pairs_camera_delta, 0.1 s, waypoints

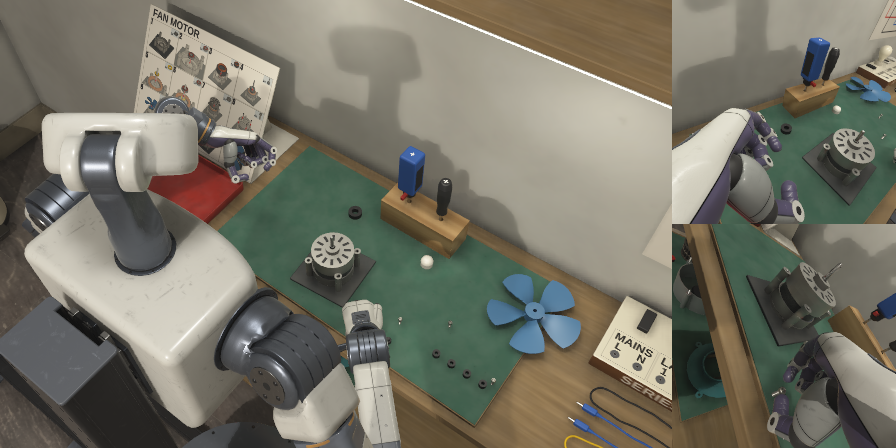R 44 226 1409, 9 47 88, -14 -87 48, 7, tips 18 31 106, 18 63 108, 7 44 74, -10 40 66, -21 39 60. L -166 -100 1462, 40 89 20, -84 45 -32, 22, tips 16 -21 106, 17 -72 108, 7 -43 74, -10 -40 66, -21 -39 60. Base. Camera 2085, -2 -60 -80

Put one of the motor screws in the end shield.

R: position x=+0 y=+0 z=+0 grip=-7 thumb thumb_x=+0 thumb_y=+5 thumb_z=+0 index index_x=+1 index_y=-5 index_z=+0 middle middle_x=+0 middle_y=+0 middle_z=+0 ring ring_x=+0 ring_y=+0 ring_z=-1 little little_x=+1 little_y=-1 little_z=+0 | L: position x=+1 y=+0 z=+0 rotation rx=+0.9 ry=+0.0 rz=+0.0 grip=+1 index index_x=+0 index_y=-1 index_z=+0 middle middle_x=+0 middle_y=+0 middle_z=-1 ring ring_x=+0 ring_y=+0 ring_z=+0 little little_x=+0 little_y=+0 little_z=+0 | base forward=+0 left=+0 turn_left=+0.0
